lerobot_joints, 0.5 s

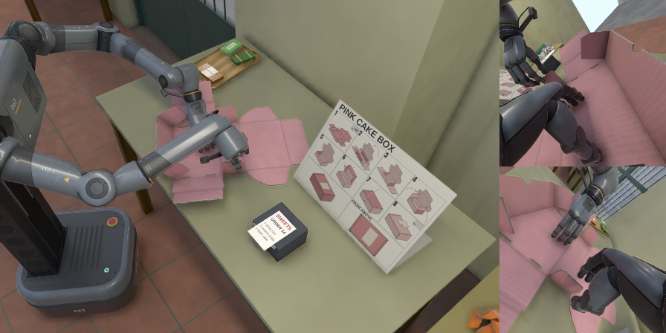R joints 60 27 -31 58 79 -77 -68, 708 -95 83, 20 1 -98, -2 100 1, 37, tips 17 19 123, 26 71 125, 6 74 125, -15 74 121. L joints 46 49 -52 98 82 -55 -29, 583 78 17, 4 -2 -100, -27 96 -3, 96, tips 17 10 122, 29 -102 124, 6 -103 125, -18 -103 121. Torso joints 580. Base. Camera 655 -960 1107, 7 63 -77, 99 -10 0
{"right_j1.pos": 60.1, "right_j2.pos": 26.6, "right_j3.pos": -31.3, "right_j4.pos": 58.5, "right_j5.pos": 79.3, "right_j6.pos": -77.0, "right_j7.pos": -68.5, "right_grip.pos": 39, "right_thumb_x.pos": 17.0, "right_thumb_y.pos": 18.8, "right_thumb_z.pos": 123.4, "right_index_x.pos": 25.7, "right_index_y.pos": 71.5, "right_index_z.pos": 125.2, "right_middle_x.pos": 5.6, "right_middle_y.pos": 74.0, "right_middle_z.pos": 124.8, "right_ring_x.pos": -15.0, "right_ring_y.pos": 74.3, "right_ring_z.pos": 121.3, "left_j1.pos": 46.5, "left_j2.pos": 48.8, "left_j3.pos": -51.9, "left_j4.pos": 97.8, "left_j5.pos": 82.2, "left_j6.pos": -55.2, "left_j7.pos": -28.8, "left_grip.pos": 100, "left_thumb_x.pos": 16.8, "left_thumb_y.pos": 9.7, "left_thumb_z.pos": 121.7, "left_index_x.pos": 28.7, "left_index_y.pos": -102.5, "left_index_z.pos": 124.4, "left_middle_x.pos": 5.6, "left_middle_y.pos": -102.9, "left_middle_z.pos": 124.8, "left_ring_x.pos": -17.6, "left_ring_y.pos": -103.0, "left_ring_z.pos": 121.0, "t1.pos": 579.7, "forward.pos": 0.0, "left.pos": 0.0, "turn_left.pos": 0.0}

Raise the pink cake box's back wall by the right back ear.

{"right_j1.pos": 60.3, "right_j2.pos": 24.5, "right_j3.pos": -31.9, "right_j4.pos": 53.7, "right_j5.pos": 79.1, "right_j6.pos": -75.1, "right_j7.pos": -71.6, "right_grip.pos": 22, "right_thumb_x.pos": 17.0, "right_thumb_y.pos": 24.9, "right_thumb_z.pos": 123.4, "right_index_x.pos": 24.3, "right_index_y.pos": 60.6, "right_index_z.pos": 124.9, "right_middle_x.pos": 5.6, "right_middle_y.pos": 64.1, "right_middle_z.pos": 124.8, "right_ring_x.pos": -13.5, "right_ring_y.pos": 62.4, "right_ring_z.pos": 121.3, "left_j1.pos": 46.9, "left_j2.pos": 47.1, "left_j3.pos": -53.7, "left_j4.pos": 94.9, "left_j5.pos": 81.7, "left_j6.pos": -56.1, "left_j7.pos": -29.2, "left_grip.pos": 84, "left_thumb_x.pos": 17.0, "left_thumb_y.pos": 4.2, "left_thumb_z.pos": 122.8, "left_index_x.pos": 28.8, "left_index_y.pos": -103.3, "left_index_z.pos": 124.4, "left_middle_x.pos": 5.6, "left_middle_y.pos": -104.0, "left_middle_z.pos": 125.8, "left_ring_x.pos": -17.9, "left_ring_y.pos": -102.8, "left_ring_z.pos": 121.0, "t1.pos": 578.5, "forward.pos": 0.0, "left.pos": 0.0, "turn_left.pos": 0.0}
